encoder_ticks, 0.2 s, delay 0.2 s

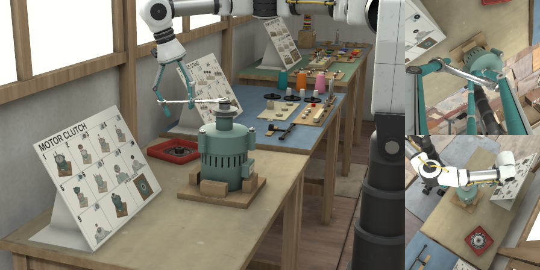R joints 92 25 -95 61 -84 105 9, 575 -151 279, -30 -14 -94, -84 -42 33, 40, tips 0 -68 199, 3 2 199, -8 0 198. Torso joints 405. Base. Camera 59 1417 696, 28 -91 -29, -96 -29 1
3090,2338,963,2737,1095,3242,2146,40,0,-68,199,3,2,199,-8,0,198,405,0,0,2048

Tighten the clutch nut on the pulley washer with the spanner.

3078,2385,980,2695,1126,3236,2281,36,0,-65,199,-1,2,198,-5,-2,197,405,0,0,2048
